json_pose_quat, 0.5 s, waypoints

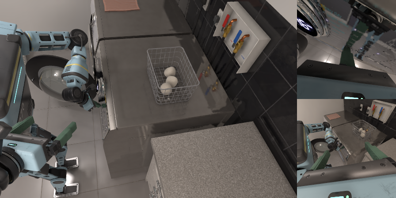R 289 -269 1158, 42 80 -43, 91 -39 17, 110. L 373 130 630, 53 15 -84, 27 -96 0, 0. Camera 439 -536 1609, 20 55 -81, 97 -21 9
{"right": {"position": [0.289, -0.269, 1.158], "rotation": [0.229, -0.679, -0.504, -0.482], "gripper": 0.110}, "left": {"position": [0.373, 0.130, 0.630], "rotation": [0.039, -0.949, -0.133, -0.282], "gripper": 0.000}}

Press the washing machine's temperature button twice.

{"right": {"position": [0.290, -0.269, 1.158]}, "left": {"position": [0.351, 0.130, 0.637], "rotation": [0.039, -0.949, -0.133, -0.283]}}
